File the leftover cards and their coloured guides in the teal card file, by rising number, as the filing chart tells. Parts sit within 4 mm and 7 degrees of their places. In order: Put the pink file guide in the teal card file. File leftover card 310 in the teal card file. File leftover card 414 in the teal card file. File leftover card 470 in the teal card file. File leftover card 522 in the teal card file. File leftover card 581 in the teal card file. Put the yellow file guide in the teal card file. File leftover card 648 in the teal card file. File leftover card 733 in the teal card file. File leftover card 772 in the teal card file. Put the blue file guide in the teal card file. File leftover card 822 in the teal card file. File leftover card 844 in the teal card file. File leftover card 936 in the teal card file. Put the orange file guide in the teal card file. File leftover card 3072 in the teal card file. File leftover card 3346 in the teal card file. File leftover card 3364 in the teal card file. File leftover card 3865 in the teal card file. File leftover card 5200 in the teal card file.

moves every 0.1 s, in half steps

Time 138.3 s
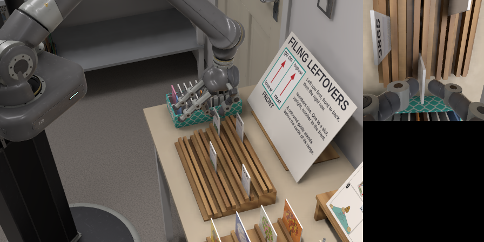C541 R521754553490599497404489473009t500483676i530625657m500515678r470625657e449630577

R498502502
Rt500505500m500496500
Rt500505500m500496500
R500496498t500505500m500496500
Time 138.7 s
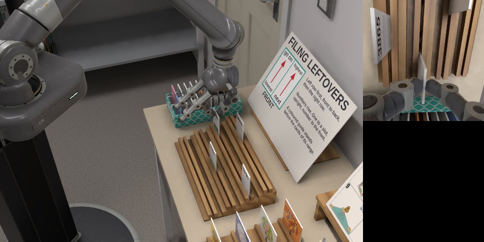C541 R521754553490599497404489473001t500488676i530625657m500512678r470625657e449630577

R500486498t500501499i500499501m500497499r500499501
R500470502t500504497i500495504m500491496r500495504
R500444510t500508496i500493506m500486493r500493506
R499428523i500492506r500493506
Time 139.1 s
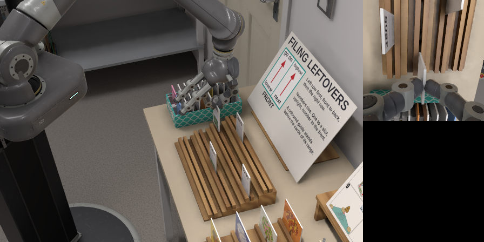C541 R521745555490599497404490473000t500488675i530620661m500510677r470620661e447626577

R499436553t500509496i500492506r500492506
R500458586i500492506r500492506
R502480604i500492505r500492506
R502496606i500492505m500487495r500492505
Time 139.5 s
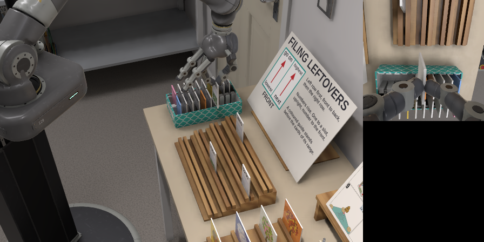C541 R522737574490599497404489473000t500488675i530609668m500510677r470611668e440624581

R502504594i500492505r500492505
R500504576i500492505r500493504
R499502553i500492505r500493504e490520519
R499500533i500492504r500494503
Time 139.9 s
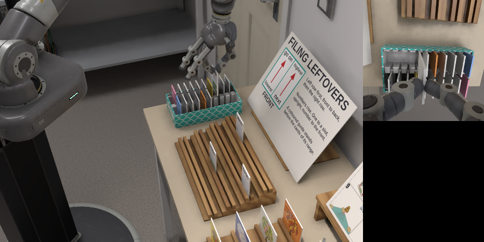C541 R522737589490599497404489473000t500488675i530600674m500510677r470602673e438629586

R499500515
Rr500496501
Ri500498501r500496501
hold
R500502500
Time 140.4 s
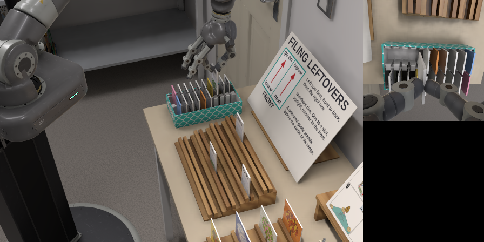C541 R522737590490599497404489473000t500488675i530595676m500510677r470595676e438630587

R502514500500502500500
R502528500
R500542502
R498550502
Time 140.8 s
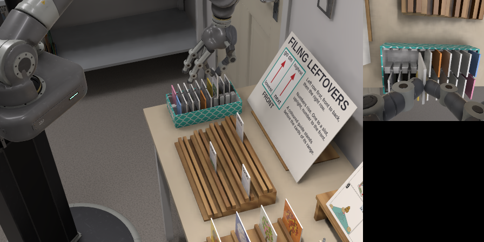C541 R522743590489599497404489474000t500488675i530595676m500510677r470595676e440633588

R498542502
R500528498
R501516494
R502514489
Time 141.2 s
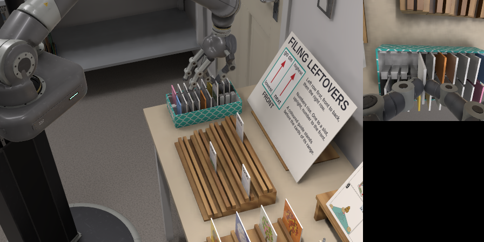C541 R522750590489599497404489474000t500488675i530595676m500510677r470595676e441637589

R503518493
R500524500
R501536504500500502500
R503544503498500502500
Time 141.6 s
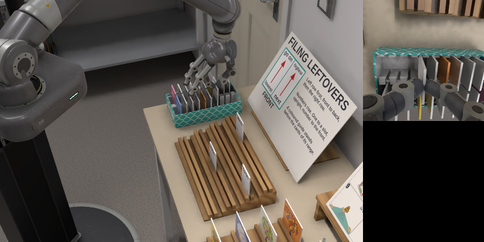C541 R522756590489599497404488474000t500488675i530595676m500510677r470595676e443641589

R502538502498500502500
R500524502
R500512500
hold
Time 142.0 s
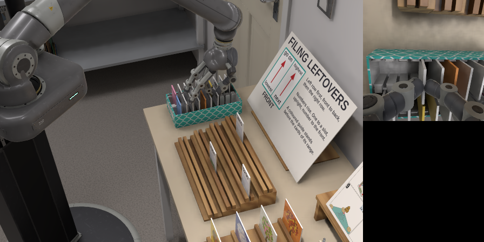C541 R523762590487599496404487474000t500488675i530595676m500510677r470595676e445645589

hold
Rt500506498m500490496r500499501
R502500500t500502499m500497499r500500501
R502496500t500499500m500501500r500500499
R502490500t500498500m500502500r500500499
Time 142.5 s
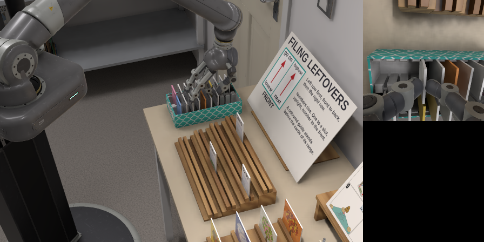C541 R523762590488599497404487474002t500487675i530595676m500513678r470594676e445645589

R502476500t500496500m500502500
R501458494t500496500m500503500r500501500
R498442474t500496500i500508496m500503500r500509496
R496436452t500497500i500517491r500514493
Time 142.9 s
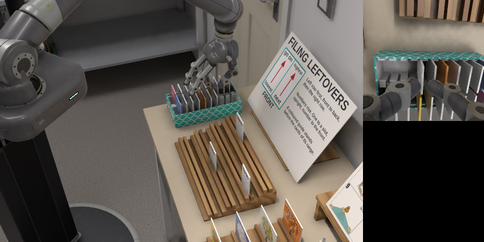C541 R523752586488599497404488474009t500483675i530599674m500516678r470600673e444639588

R493444428t500497500i500517490r500520488
R491458412i500516489m500501500
R493472403i500513490r500512492
R493482401500500500500i500511491r500509494
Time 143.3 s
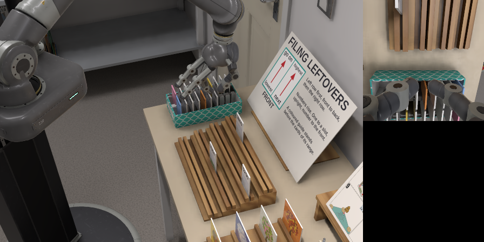C541 R521743567488599497404488473012t500481675i530619661m500516678r470619661e443628581

R491488402r500507495
R491490400i500504497
R493494399500500498500
R493498399r500501499
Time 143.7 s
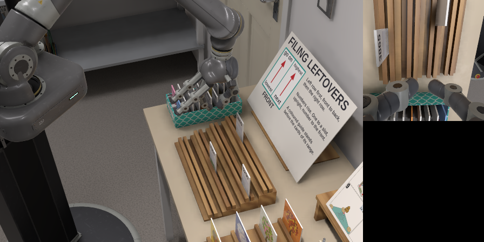C541 R519742544490599498404489473012t500481675i530625657m500517678r470624658e446621573

R491502400r500501499e522492469
R491512400
R494528407
R495542419
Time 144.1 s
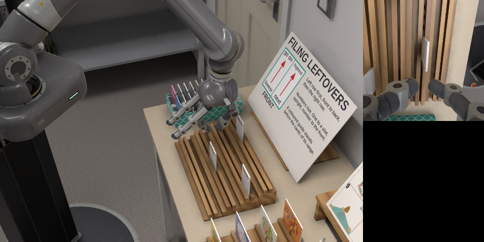C541 R518746523489599498404489473012t500481675i530625657m500517678r470625657e452621565

R496552446500500498500
R496556474
R496544491
R500526498
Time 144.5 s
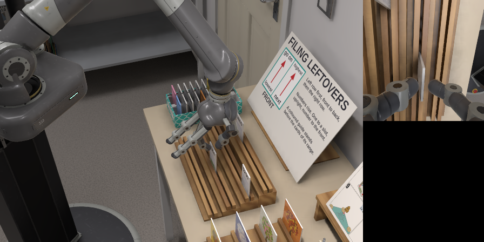C541 R517757517490599498404490473013t500481675i530625657m500517678r470625657e459626562

R500512500
hold
hold
R498500502t500503500m500496500
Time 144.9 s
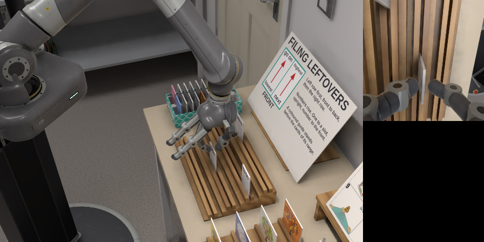C541 R517758517490599497404490473012t500481675i530625657m500517678r470625657e459627562

R498502502t500504500m500495500
Rm500495500
R500502500500500502500t500504500m500495500
Rt500504500m500495500
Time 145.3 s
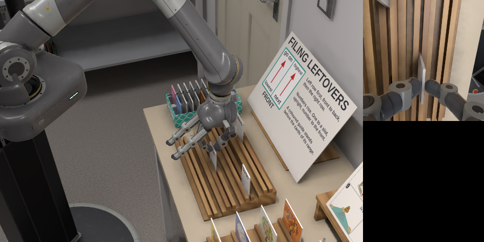C541 R517758518489599498404489473002t500485675i530625657m500511678r470625657e459628562

R500498498t500504500m500495500
R500488498t500501499m500496498r500499501
R500474500t500504498i500497502m500491496r500496504
R501450506t500508496i500493506m500486493r500493506
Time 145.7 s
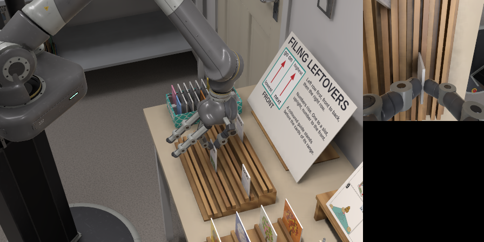C541 R517754518490599498404489473000t500486675i530622659m500509678r470623659e458626562

R501432514i500493506r500492507
R503430540t500509497i500492506m500486494r500490508
R508440566i500492506r500493505
R512458583498500500500i500492506r500494504
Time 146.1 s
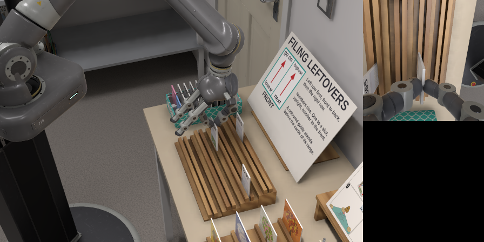C541 R518739528490599498404490474000t500487675i530613666m500509678r470611668e450618565

R514474593i500492505
R513486597i500492505r500495503
R513492597r500494503
R513496597i500494503r500494503
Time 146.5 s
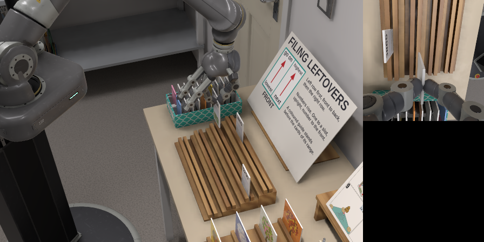C541 R521736550490599497404489474000t500487675i530605672m500509678r470604672e445620573

R513500599i500495503r500495503
R513504599i500495502r500494503
R513504597i500496502
R513502597
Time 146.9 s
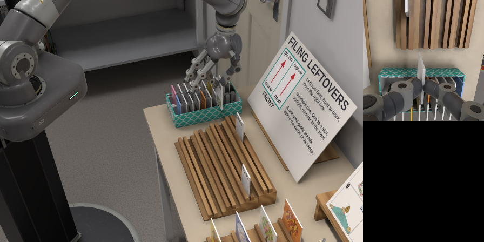C541 R525737573489599497404489474000t500487675i530598675m500509678r470598675e443625580

R512502594i500496502r500497501
R509502580
R508502564
R505500544
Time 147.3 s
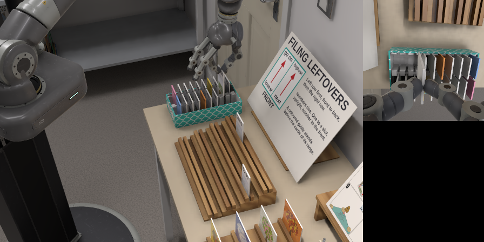C541 R527737589489599496404489474000t500487675i530595676m500509678r470595676e442632585

R504500526
R503500512
hold
hold
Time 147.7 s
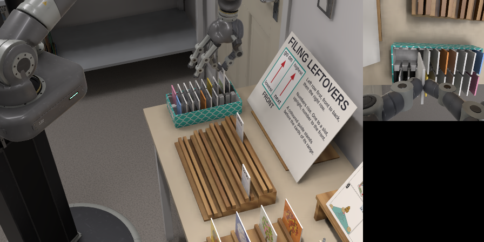C541 R527737592490599497404489473000t500487675i530595676m500509678r470595676e443633585

hold
R498514500
R498530502
R498544502
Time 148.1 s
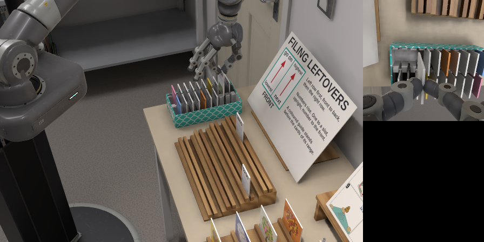C541 R527742592490599497404489473000t500487675i530595676m500509678r470595676e443635586

R498548500e504528511
R498538500e504524509
R500528500e503516505
R503518493
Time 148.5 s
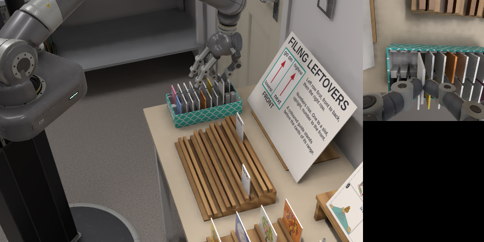C541 R527750592489599497404489473000t500487675i530595676m500509678r470595676e444640588

R504514489
R503516493
R500524500
R499536504500500502500
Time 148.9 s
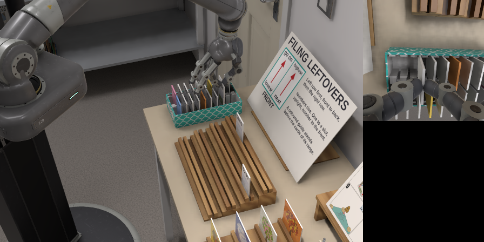C541 R527755591489599497404489473000t500487675i530595676m500509678r470595676e446642588

R501544504
R502538502500500502500
R500526500
R500512500500500500500
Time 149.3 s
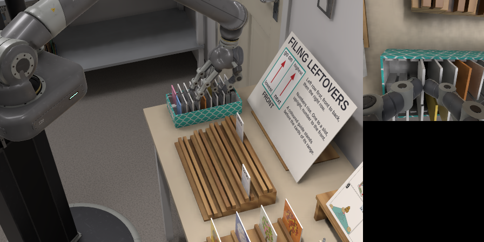C541 R528762592488599497404487473000t500487675i530595676m500509678r470595676e448648588

hold
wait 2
Rt500504498m500493497
R502498500t500501500m500499500
R502496500t500498500m500501500
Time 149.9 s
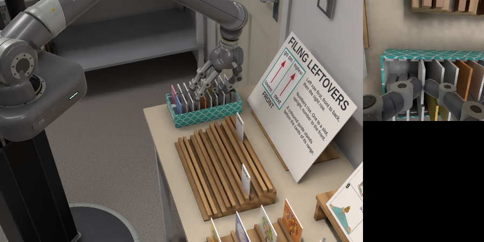C541 R528762592488599497404487473000t500486676i530595676m500510678r470595676e449648587

R502490500t500497500m500502500
R502474500t500496500m500503499
R503458493t500495500i500508496m500506499r500508496
R507444468t500497500i500517491r500517491
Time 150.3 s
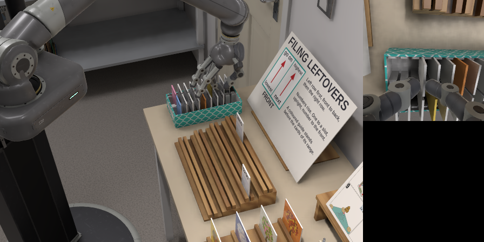C541 R528757591488599497404488473008t500483676i530597676m500513678r470597675e448645587

R512438440i500517490r500517490
R517446419i500514490m500501500r500516489
R519458410500500500500i500510493r500513490
R522468403i500511491r500510492
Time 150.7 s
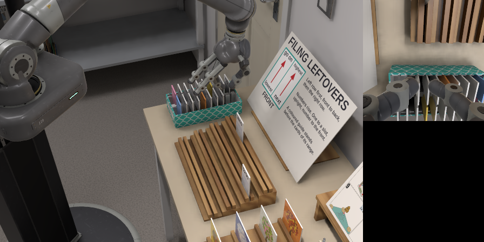C541 R532745575489599497404488473013t500481676i530616664m500517678r470618662e450636580

R522474401i500508493r500506495
R521476399500500498500i500505495r500503497
R519480400
R519492410i500502499r500501499
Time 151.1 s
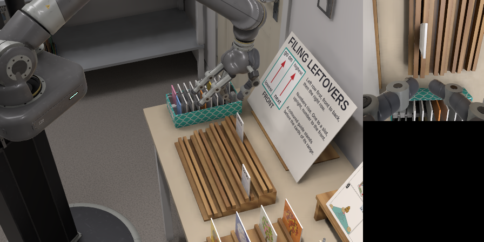C541 R536740552489599497404489473013t500481676i530624657m500517678r470624657e455631571

R518508422
R512530450500500498500
R504546479
R499542494
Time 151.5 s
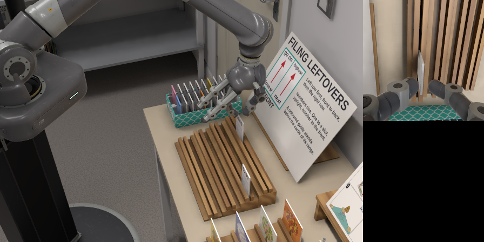C541 R539746541490599497404490473013t500481676i530625657m500517678r470624657e460634566

R500528500
R500512500
hold
hold
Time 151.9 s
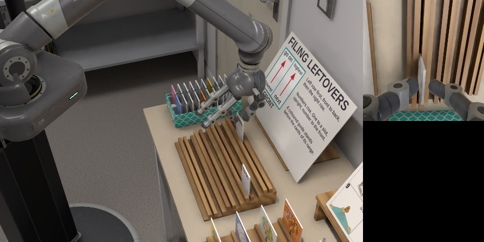C541 R539749541490599497404490473013t500481676i530625657m500517678r470624657e461636566

hold
R498502502t500504500m500496500
R497504503t500505500
R498502500500500502500m500496500
R500500500t500505500m500495500
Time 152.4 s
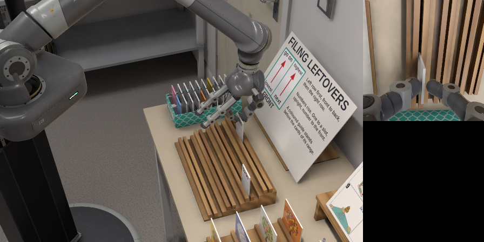C541 R539750541490599497404489473005t500485676i530625657m500514678r470624657e461636566

Rt500505500
R500498500t500505500m500495500
R500488500t500502499m500496498r500499501e495500505
R500476500t500504497i500497503m500490495r500496504
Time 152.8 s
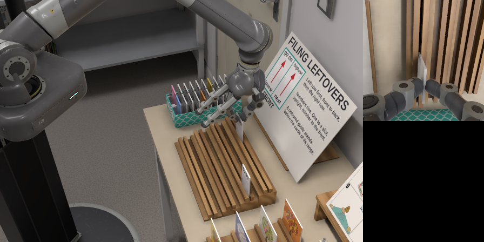C541 R539749541489599497404489473001t500488676i530625657m500512679r470624657e461636567

R497454507t500508496i500492507m500485493r500493506
R497436515i500491507r500492506
R493440542t500509496i500491507r500492506
R489454574i500492506r500492506
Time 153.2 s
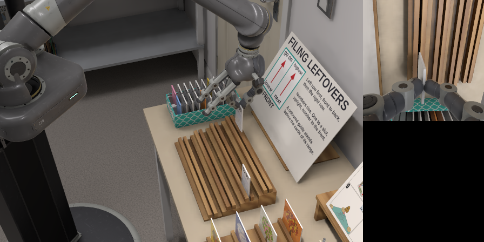C541 R538737546490599498404490473000t500488675i530615665m500510677r470616664e456630568

R489472590i500492505r500492505
R488486595i500492505r500492505
R488498597i500492505r500492505
R488504597500500500500i500492505r500492505
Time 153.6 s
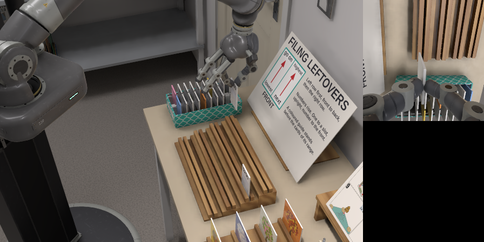C541 R536733567490599497404489473000t500488675i530606671m500510677r470606670e450630576

R489506599r500492505
R487506593r500492504
R489508580
R491512563
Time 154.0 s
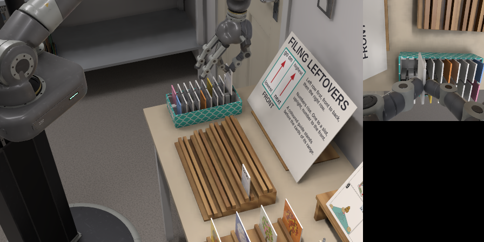C541 R533735587490599497404489473000t500488675i530600675m500510677r470597676e447635582

R494514540
R496512519
R499508504
R500502500
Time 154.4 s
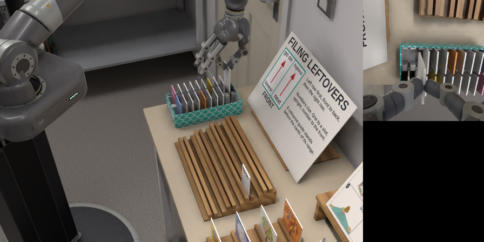C541 R532737593490599497404489473000t500488675i530600675m500510677r470596676e446637584

Rr500498501
hold
R500502500
R500514500
R500528502
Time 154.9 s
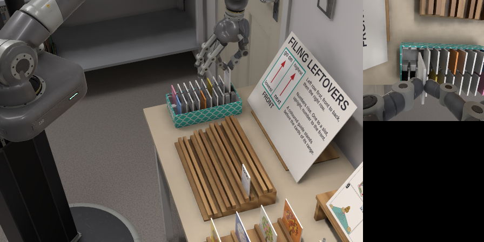C541 R532739593490599497404489473000t500488675i530600675m500510677r470594677e447638584

R501542504
R500548502
R500540500
R500526500
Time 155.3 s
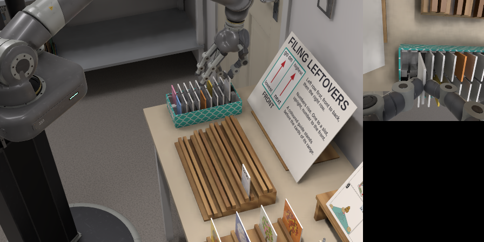C541 R533748594489599497404489473000t500488675i530600675m500510677r470594677e449643585

R499518496
R502514491
R503516493
R500524500
